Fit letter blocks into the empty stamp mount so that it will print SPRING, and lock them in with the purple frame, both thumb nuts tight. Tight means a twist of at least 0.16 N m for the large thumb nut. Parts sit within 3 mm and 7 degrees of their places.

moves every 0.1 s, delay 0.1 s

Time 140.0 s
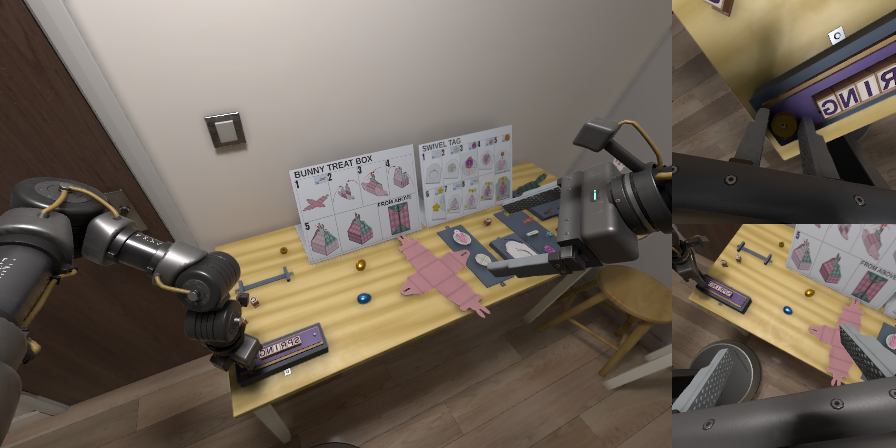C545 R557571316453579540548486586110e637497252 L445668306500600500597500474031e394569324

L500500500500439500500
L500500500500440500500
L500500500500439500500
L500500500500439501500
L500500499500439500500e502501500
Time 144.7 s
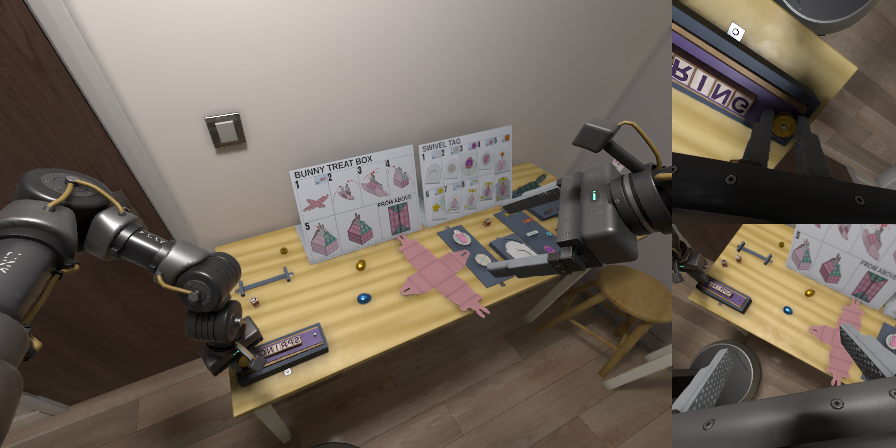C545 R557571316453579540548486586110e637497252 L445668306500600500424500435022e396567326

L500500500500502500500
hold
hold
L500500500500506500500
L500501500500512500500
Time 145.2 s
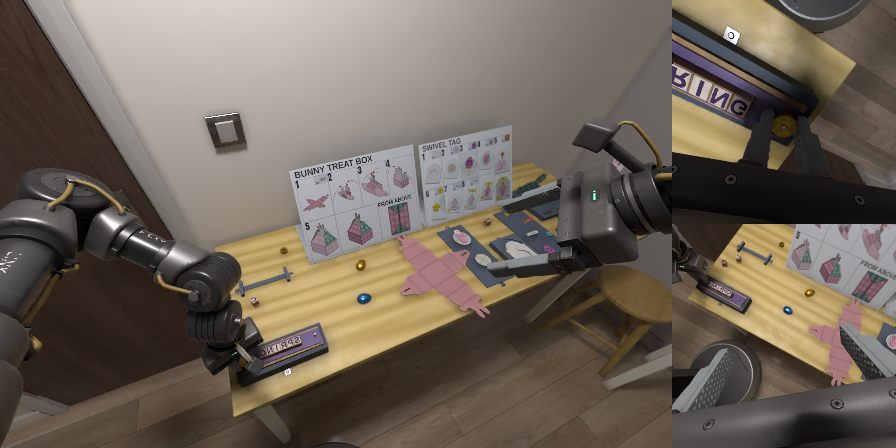C545 R557571316453579540548486586110e638497252 L445668306500600500422500438022e396567326

L500501500500521500500
L500501500500526500500
L500500500500525500500
L500500500500520500500
L500500500500512500500
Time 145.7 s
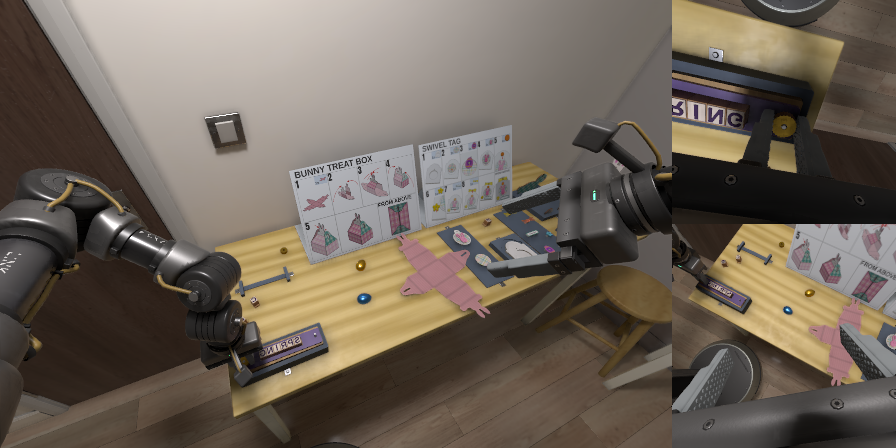C545 R557571316453579540548486586110e638497252 L445668306500600500406500466022e396567326

hold
hold
hold
L500500500500501500512
hold
hold
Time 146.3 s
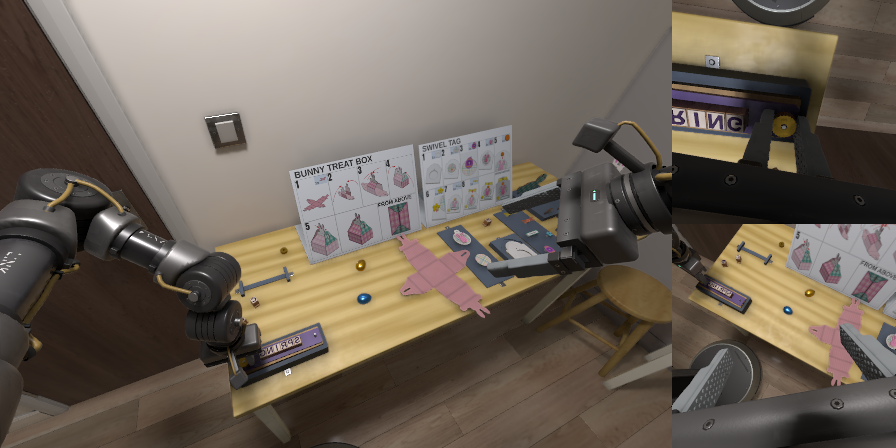C545 R557571316453579540548486586110e638497252 L445668306500600500404500472022e396567326

hold
hold
hold
L500500500500488500500
L500499500500466500500
L500495500500459500500
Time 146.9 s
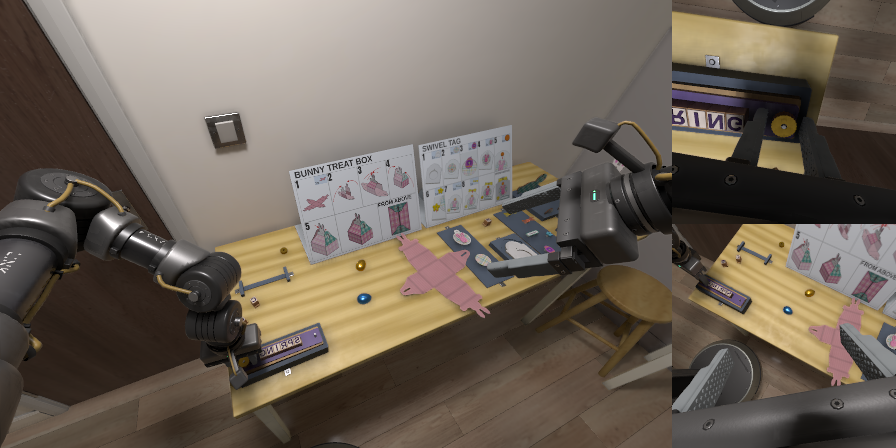C545 R557571316453579540548486586110e637497252 L445668306500600500405500469034e396567326

L500487500500473500500
L500480503501487500508e502482503
L501474507502491500500e501476504
L502475514503487499500e497476502
L503478522504482498500e496479499
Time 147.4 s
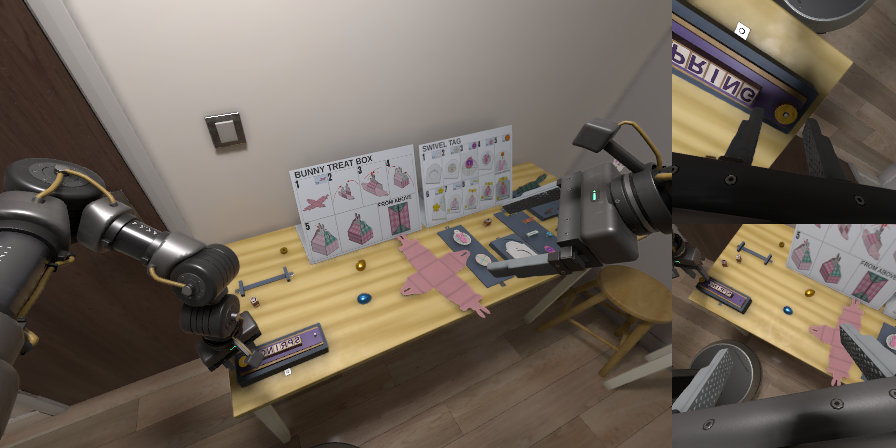C545 R557571316453579540548486586110e638497252 L445661307500600501426501433042e396561327

L502486528505480497500e493483498
L502492533505479497500
L502496534505479497500
L503499534505479497500
L503500534505479496500
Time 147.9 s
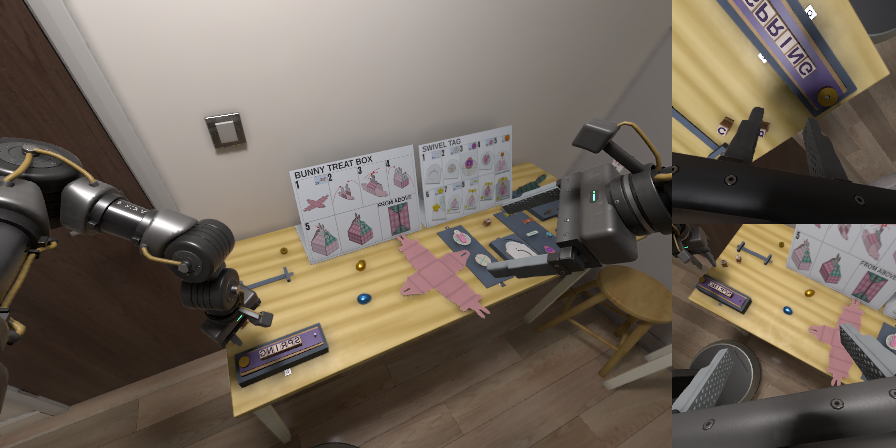C545 R557571316453579540548486586110e638497252 L446655320503600509451509413042e393554326

L503502534505479495500
L503502534505479495500
L502502533505480495500
L503502533505480495500
L503502534505479494500
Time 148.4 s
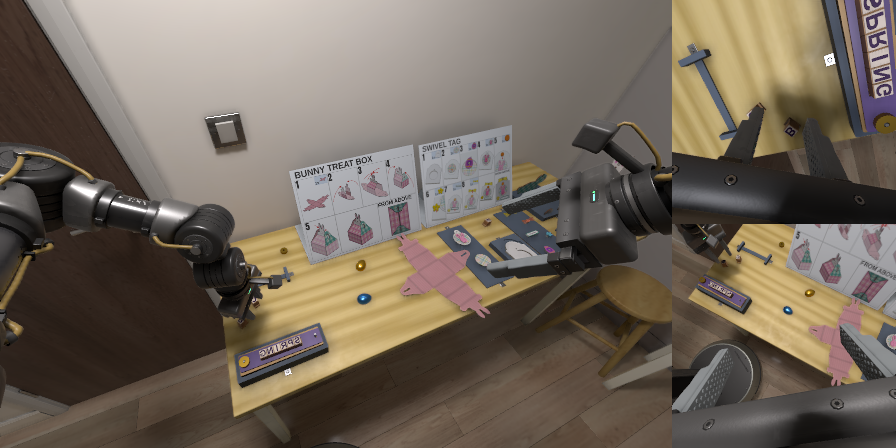C545 R557571316453579540548486586110e638497252 L448656336505598518485518403042e392556325

L503502534504479493500
L502502534504479493500e501503500
L503502534504480493500e502504501
L503502533504480493500
L503502533504480492500
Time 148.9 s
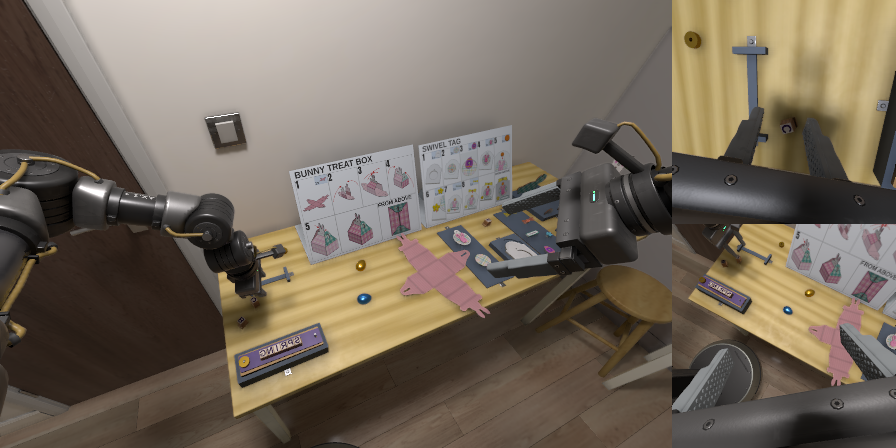C545 R557571316453579540548486586110e638497252 L449657353508596527521525405042e392558325

L503502534504480492500
L503502534504481492500
L503502534504481491500
L503501534504480490500
L503502533504480490500
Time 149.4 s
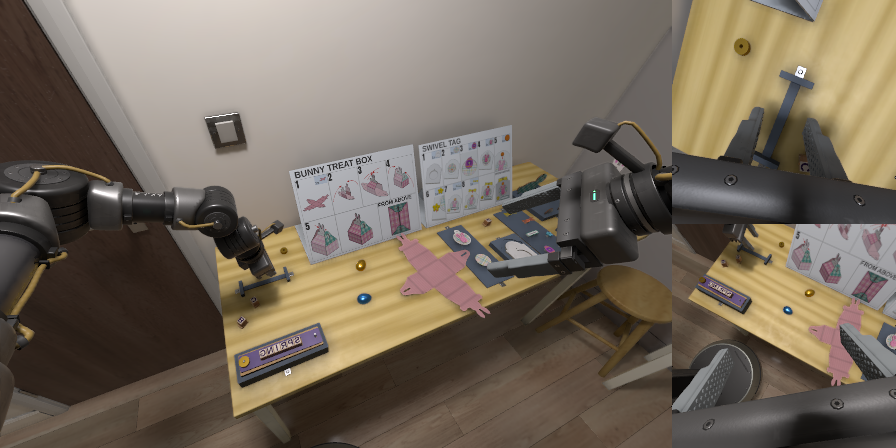C545 R557571316453579540548486586110e638497252 L450658369510593535553525419042e393563325

L503503533504481490500
L503505533503481490500
L503507533503481490500
L504509532503481489500
L503513530503482489500
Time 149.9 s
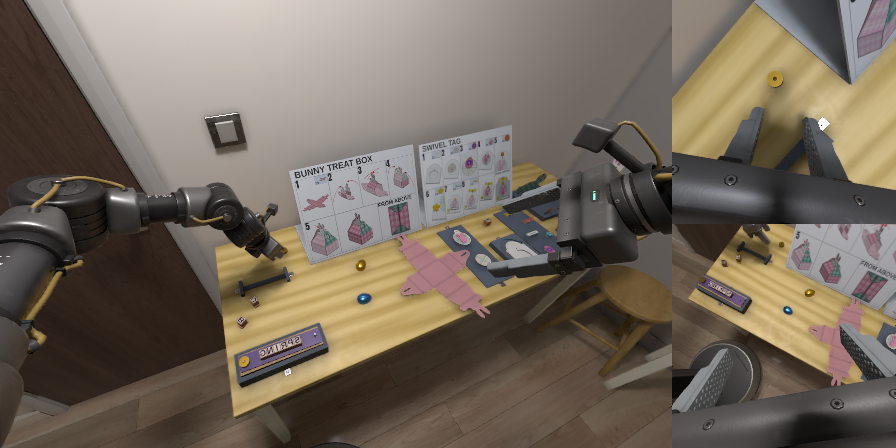C545 R557571316453579540548486586110e638497252 L452660385512589543580517442042e396569326

L502517527503482488500
L503520522503483489500
L502520515503485490500
L502515509502489493500
hold
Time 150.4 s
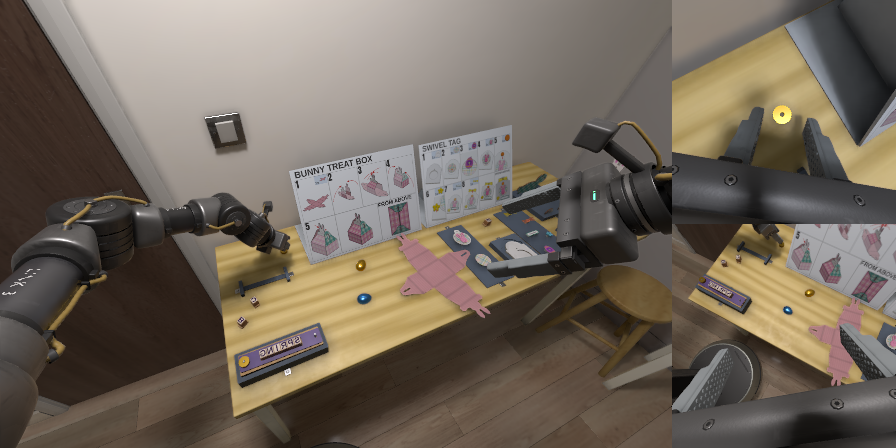C545 R557571316453579540548486586110e638497252 L453668397515585551595503468042e401579325

hold
hold
hold
L500506502
L501512504
L502517504
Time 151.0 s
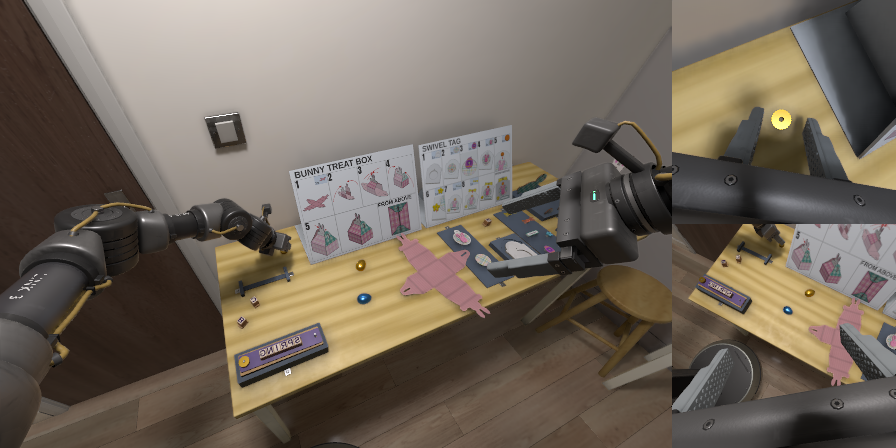C545 R557571316453579540548486586110e638497252 L453670398515584552596500473042e402582325

L502516504
L501514503
L500510503
L501507501
hold
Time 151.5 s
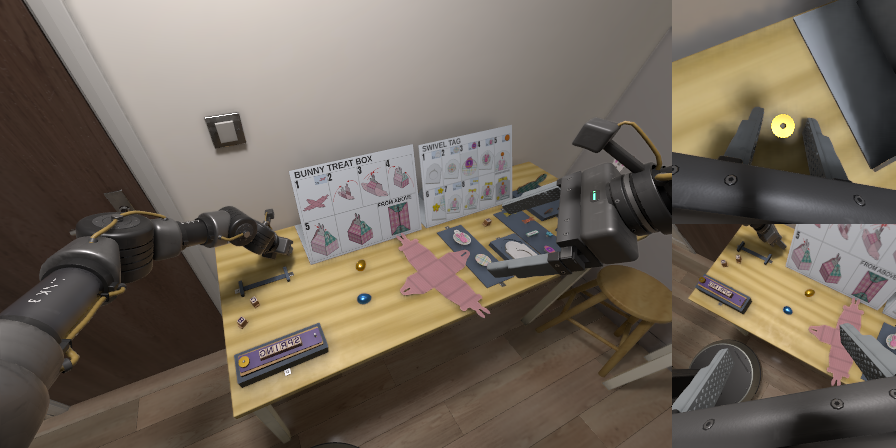C545 R557571316453579540548486586110e637497252 L454677400515584552596500473042e407586324

hold
L499499500501500500478
hold
hold
hold
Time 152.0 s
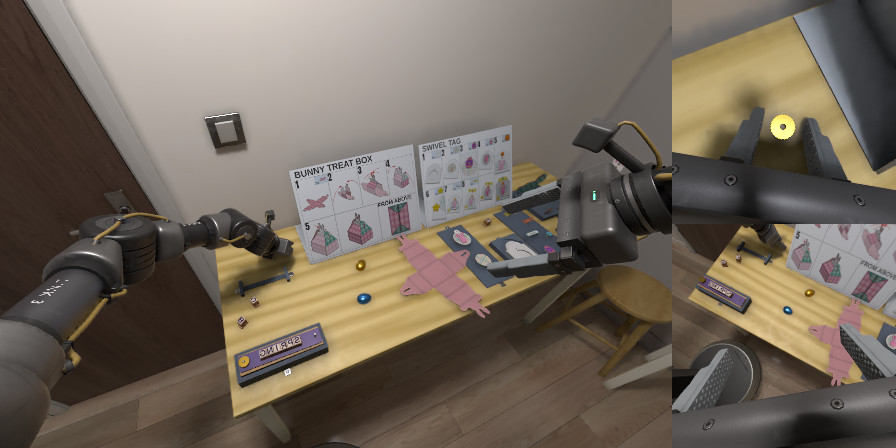C545 R557571316453579540548486586110e637497252 L454678400515584553596500473034e407587324

hold
hold
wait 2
L500492500
L501483500e494486503
L502471496500503500500
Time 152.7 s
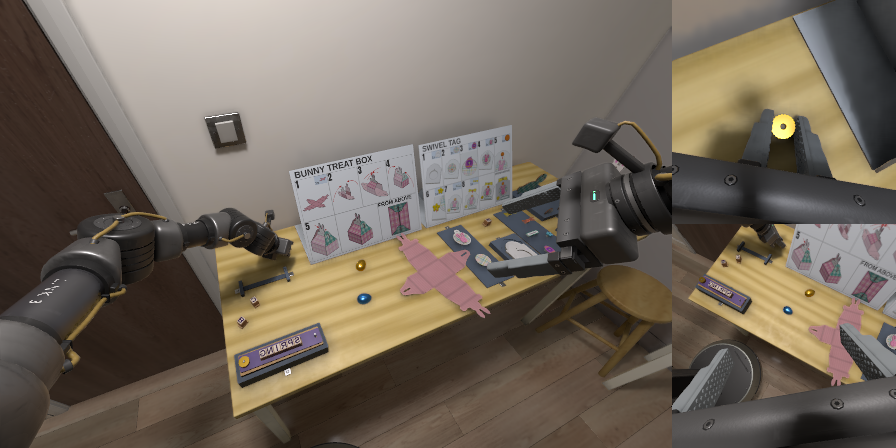C545 R557571316453579540548486586110e638497252 L454676400515584553596500473023e407586324

L505465489500506500500
L510464476500508500500
L516468463499509500500
L519477453499509500500
L521484448500509500500
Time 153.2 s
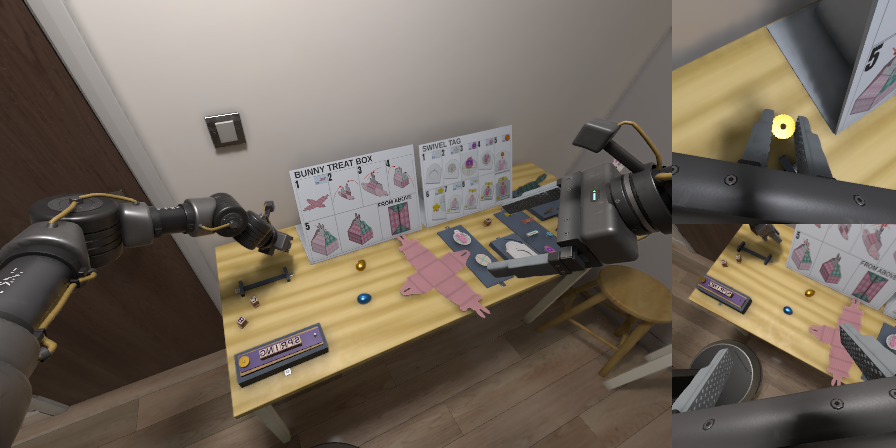C545 R557571316453579540548486586110e638497252 L459661390520584551593501463023e398576324

L522490446500508500500
L523492446500508500500
L523493446499509500500e496497499
L523492445499509499500e499497500
L522492446499508499500
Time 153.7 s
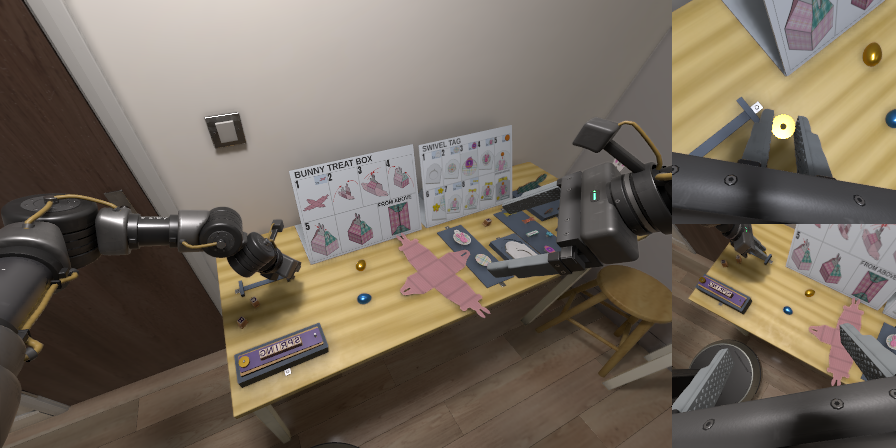C545 R557571316453579540548486586110e638497252 L469656364527584548586501450023e392574322

L522493445499508500500
L523493446500509500500
L523493446500509500500
L522498446500509500500
L521504448499509500500e526509507
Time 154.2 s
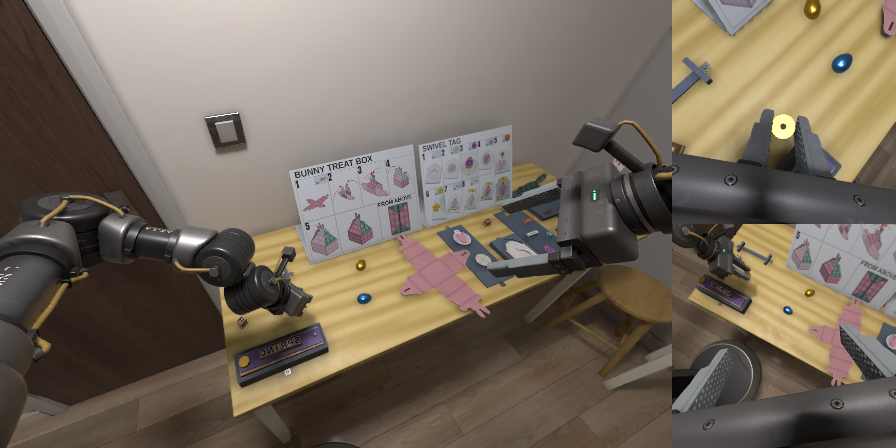C545 R557571316453579540548486586110e638497252 L480652338534583543579500438023e395575324

L517515458499508500500
L512522471500508500500
L506524484500508500500
L502519494500508500500
L500510499500506500500
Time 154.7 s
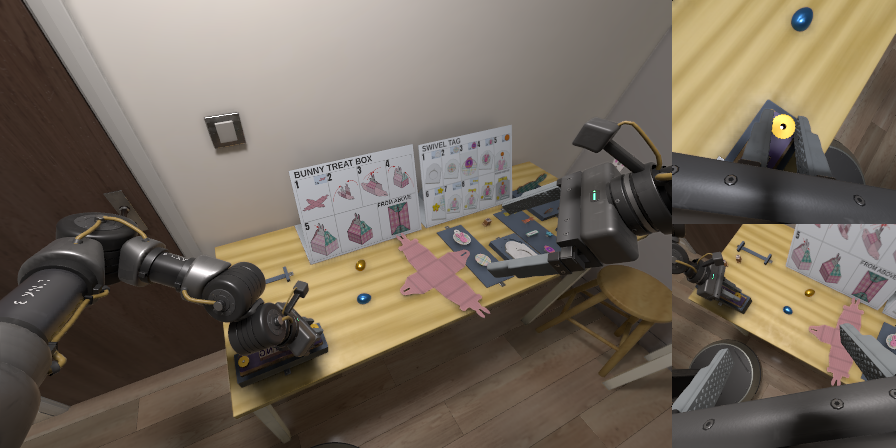C545 R557571316453579540548486586110e637497252 L486660323539584538569500428023e400584323

hold
hold
hold
hold
L500502499
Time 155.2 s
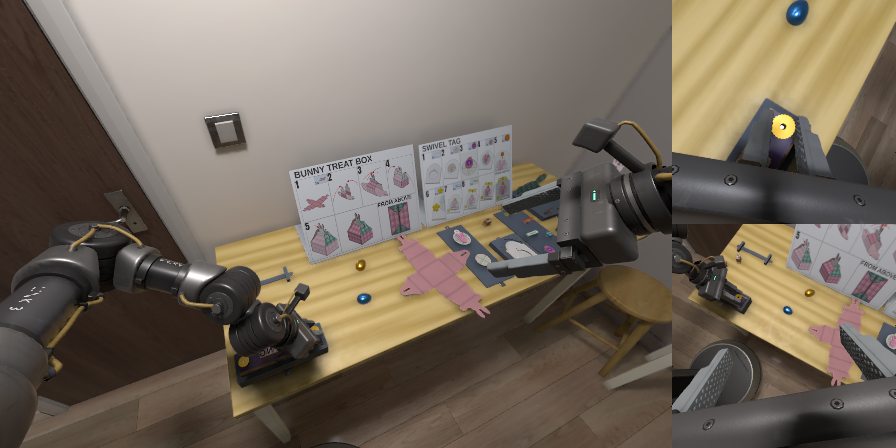C545 R557571316453579540548486586110e637497252 L486662323541584536566500425023e397587320

L500504499
L501505499
L501504500
L500504500
L500505501
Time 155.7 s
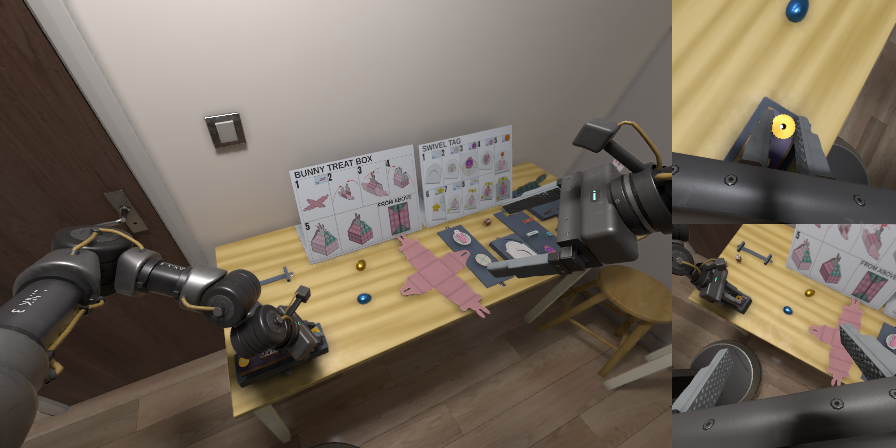C545 R557571316453579540548486586110e637497252 L486664323541584536567500425023e397589320

L500506500
L500505500
hold
hold
hold
L500501500500500500508
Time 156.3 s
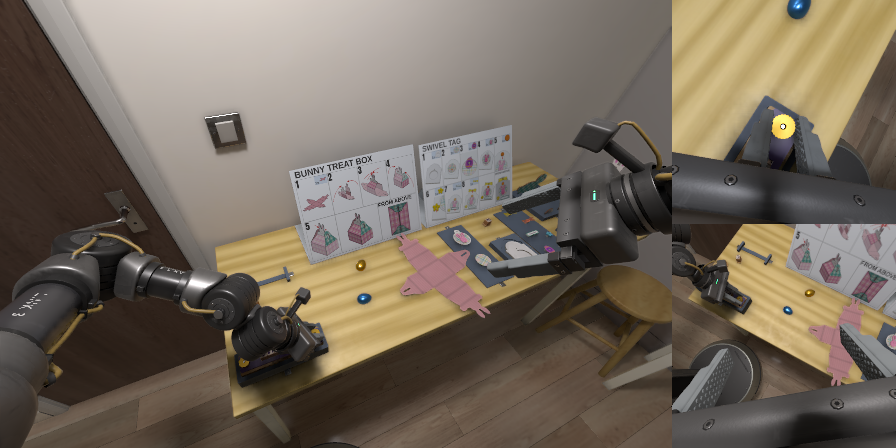C545 R557571316453579540548486586110e637497252 L486666323541584536567500425023e397590319

hold
hold
hold
L501500499497500502500
L501500499493500506500
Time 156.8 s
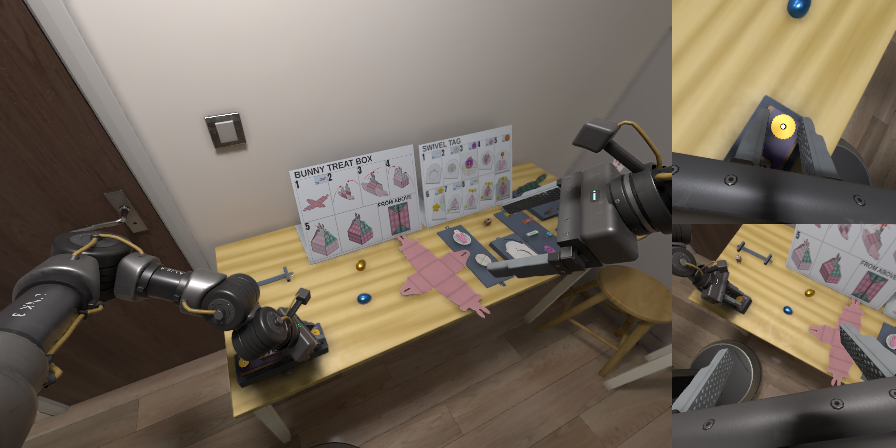C545 R557571316453579540548486586110e638497252 L486666323541584536567500425031e397591318

L501500500490500511500
L500500502489500514500
L500501501488500514500
L498501500488500514500
L497501499488500514500
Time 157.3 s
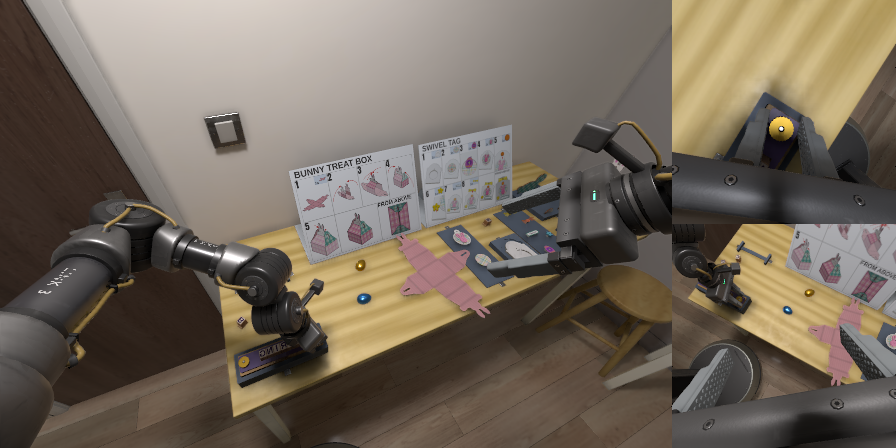C545 R557571316453579540548486586110e637497252 L486666323525594521566499425031e411582327

L497501499489500514500
L498502498489500513500
L498502497488500513500e533487506
L498501498490488510500e529483506
L499499500494467506500
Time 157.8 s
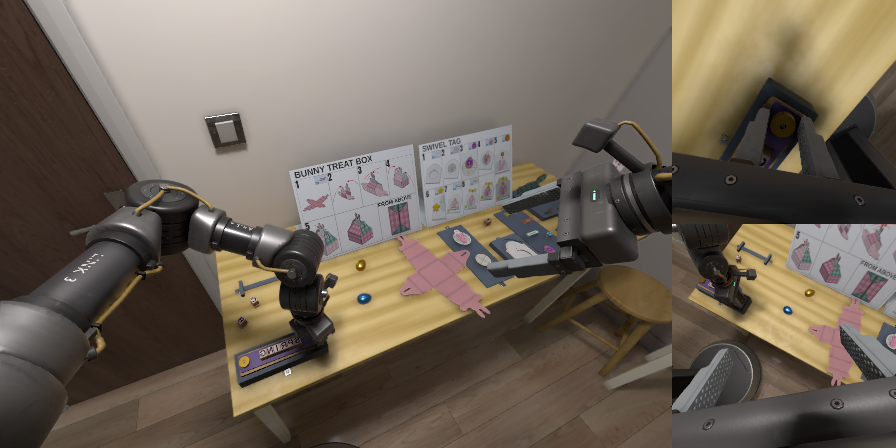C545 R557571316453579540548486586110e637497252 L485667322503600503567500426031e427575332

L499500500498449502500e508492502
L500500499499442500500
L499500500500440500500e498500500
L500500500500440500500e500500500
L500500500500440500500e500496501
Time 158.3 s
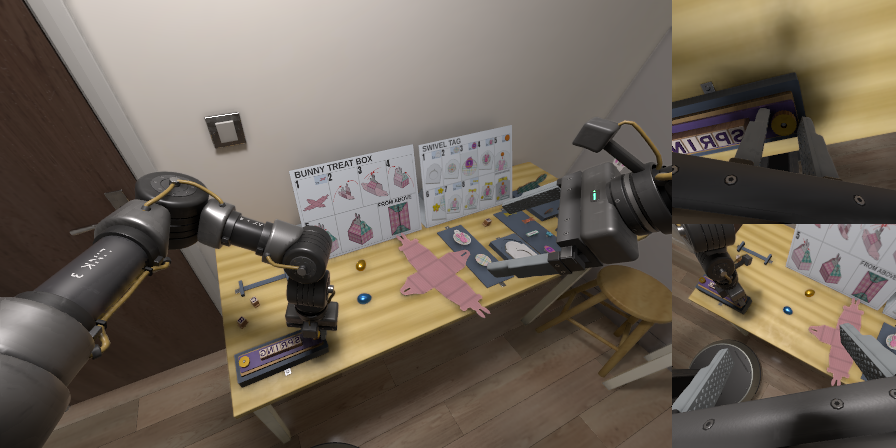C545 R557571316453579540548486586110e638497252 L485667322500600500600500501031e432572333

L501500500500440500500
L500500499500439500500e500500500
L500500500500439500500e501500500
L500500500500440500500
L499500500500440500500e500500500
